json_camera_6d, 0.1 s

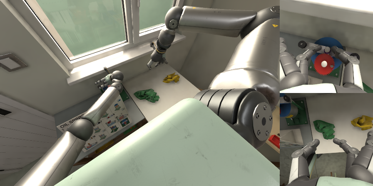R 96 -189 663, -13 35 93, 85 -45 29, 37, tips 0 -28 145, 23 102 129, 0 26 146, -23 102 129. L -266 -111 792, -53 -3 84, 72 -54 43, 26, tips 0 23 145, 23 -102 129, 0 -21 147, -23 -99 132. Base. Camera 843, 0 -55 -84
{"right": {"position": [0.096, -0.189, 0.663], "rotation": [-0.515, -0.824, 0.235, 0.847, -0.446, 0.290], "gripper": 0.037, "thumb": [0.000, -0.028, 0.145], "index": [0.023, 0.102, 0.129], "middle": [0.000, 0.026, 0.146], "ring": [-0.023, 0.102, 0.129]}, "left": {"position": [-0.266, -0.111, 0.792], "rotation": [-0.443, -0.840, -0.312, 0.720, -0.541, 0.434], "gripper": 0.026, "thumb": [0.000, 0.023, 0.145], "index": [0.023, -0.102, 0.129], "middle": [0.000, -0.021, 0.147], "ring": [-0.023, -0.099, 0.132]}, "base": [0.000, 0.000, 0.000]}

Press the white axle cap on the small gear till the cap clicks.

{"right": {"position": [0.096, -0.189, 0.663], "rotation": [-0.515, -0.824, 0.235, 0.847, -0.446, 0.290], "gripper": 0.037, "thumb": [0.000, -0.028, 0.145], "index": [0.023, 0.102, 0.129], "middle": [0.000, 0.027, 0.146], "ring": [-0.023, 0.102, 0.130]}, "left": {"position": [-0.272, -0.108, 0.783], "rotation": [-0.412, -0.862, -0.297, 0.716, -0.507, 0.480], "gripper": 0.026, "thumb": [0.000, 0.023, 0.145], "index": [0.023, -0.102, 0.129], "middle": [0.000, -0.021, 0.147], "ring": [-0.023, -0.102, 0.130]}, "base": [0.000, 0.000, 0.000]}
